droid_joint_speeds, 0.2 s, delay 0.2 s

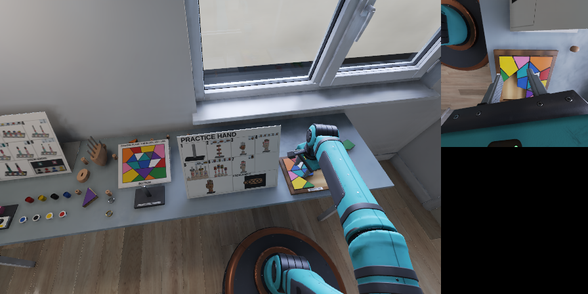R joints 34 -20 128 -1 72 60, 368 -211 125, -1 -1 -100, 100 -7 0, 51. Camera 140 298 898, 51 -26 -82, -45 -89 1

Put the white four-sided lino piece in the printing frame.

[-0.45, 0.12, -0.47, 0.00, 0.37, -0.20, 0.54]
